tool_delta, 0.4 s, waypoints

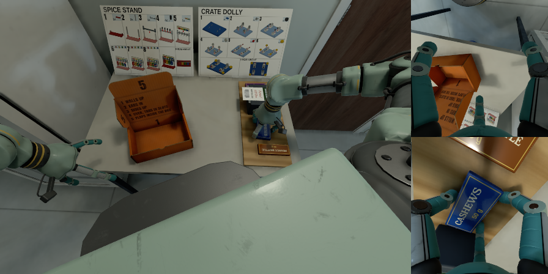R 236 648 408, 0 100 0, -99 0 14, 73, tips 0 -48 147, 36 22 146, -37 23 146. L -347 534 195, 29 94 18, -79 34 -51, 142, tips 0 82 147, 71 -41 147, -71 -41 147. Base. Head -23 60. Camera 674, 0 87 49, 100 0 0

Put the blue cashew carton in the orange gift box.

R502498500500500501481t500512498i494491499m510489497 L500500500t500499500i500500500m500500500 B500500500 E501500
